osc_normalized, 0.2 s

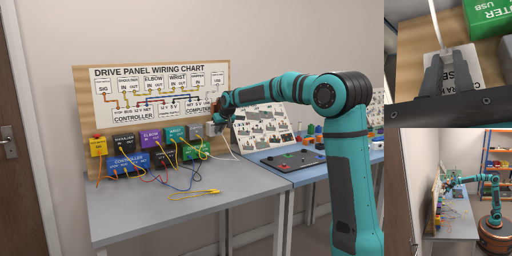R 842 152 167, 57 11 -81, -20 98 0, 15. Camera -416 562 517, 95 -20 -24, -22 -98 -4

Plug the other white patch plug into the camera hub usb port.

[-0.004, -0.001, -0.001, 0.000, 0.000, 0.000, 1.00]
